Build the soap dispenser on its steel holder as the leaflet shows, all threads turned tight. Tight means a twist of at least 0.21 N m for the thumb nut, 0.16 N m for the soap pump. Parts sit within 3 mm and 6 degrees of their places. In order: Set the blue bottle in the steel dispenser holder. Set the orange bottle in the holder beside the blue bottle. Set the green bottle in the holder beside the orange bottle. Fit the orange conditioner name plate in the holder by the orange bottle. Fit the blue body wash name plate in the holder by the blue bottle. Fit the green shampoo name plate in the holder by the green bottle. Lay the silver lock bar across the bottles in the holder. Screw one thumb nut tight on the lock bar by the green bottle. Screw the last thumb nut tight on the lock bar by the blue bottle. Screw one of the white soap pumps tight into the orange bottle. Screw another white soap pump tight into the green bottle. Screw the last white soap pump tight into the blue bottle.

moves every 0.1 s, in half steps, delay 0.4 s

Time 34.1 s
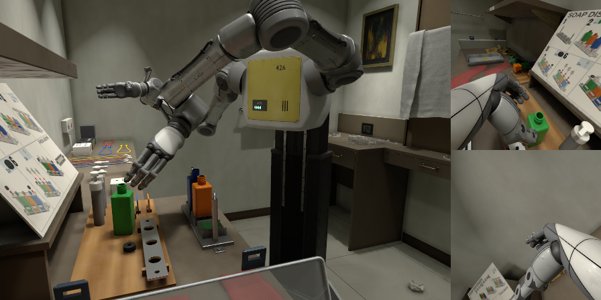C512 R388499552499504400400508501104t509490633i525612635m507613635r489613631e477546637 L443555425436577494491500600063t512489634i525409636m507409636r488408632e528466411

L478526498
L487516500
hold
hold
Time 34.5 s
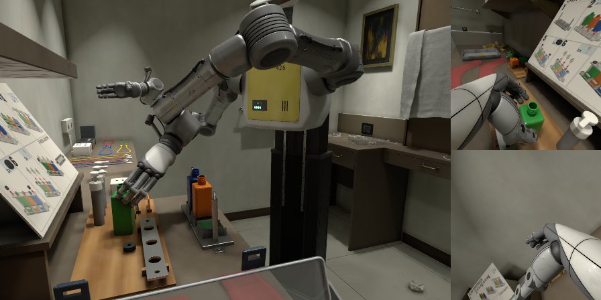C512 R388499553499504400400508501104t509490633i525612635m507613635r489613631e477546637 L436566424436577494491500600063t512489634i525409636m507409636r488408632e522477414

hold
Lt501496500i500503500m500504500r500503500
Lt501493500i500506500m500507500r500507500
Lt502490500i500509500m500510500r500510500
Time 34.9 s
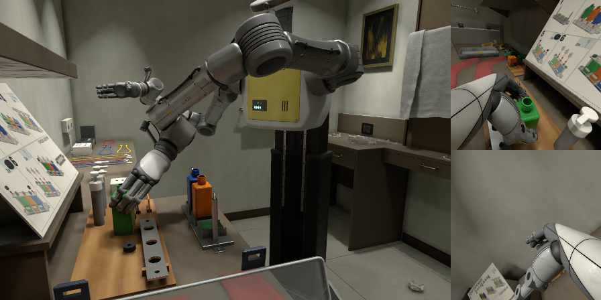C512 R388499553499504400400508501104t509490633i525612635m507613635r489613631e477546637 L434568424436577494491500600063t512489634i525409636m507409636r488408632e521480415

Lt502489500i500510500m500511500r500511500
Lt502490500i500511500m500511500r500511500
Lt500502500i500506500m500501500r500506500
Lt501491499i500505499m500502499r500502499
